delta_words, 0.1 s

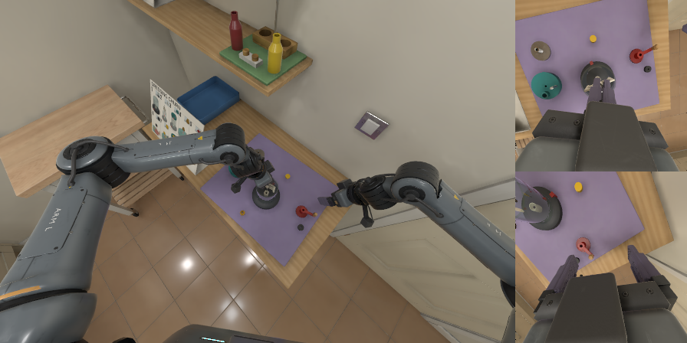R 282 619 199, -14 95 28, 90 0 45, 94. L 43 596 257, 37 91 17, 43 0 -90, 6. Base. Camera 1684, 0 90 43, 100 0 0

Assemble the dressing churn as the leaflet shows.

R right 0 L down 34 tipaway 0 close 5 B500500500
